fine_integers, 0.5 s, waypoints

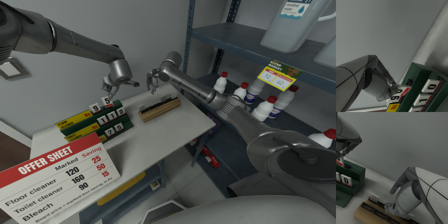R 723 -119 216, -7 26 -96, 96 29 1, 14, tips 15 30 134, 16 73 135, 7 47 80, -11 43 71. L 722 116 225, -6 51 -86, -99 -17 -3, 0, tips 17 -40 134, 18 -56 136, 7 -48 68, -12 -47 60. Base. Camera 133 -27 657, 64 -22 -73, -32 -95 0
72276,-11929,21645,-17352,-23459,-2563,1361,1518,2990,13393,1640,7264,13497,703,4678,7975,-1051,4327,7092,72241,11633,22530,-20830,17399,5484,0,1690,-4039,13380,1785,-5588,13573,671,-4841,6752,-1154,-4669,6025,0,0,0

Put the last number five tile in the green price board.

72790,-12898,20443,-17960,-23082,-2427,1360,1523,3008,13474,1625,7210,13488,692,4703,7906,-1054,4415,6988,75036,14222,20759,-22847,15511,5527,58,2055,-6964,12053,2396,-2674,12146,669,-4766,6877,-1106,-4600,6061,0,-1,2
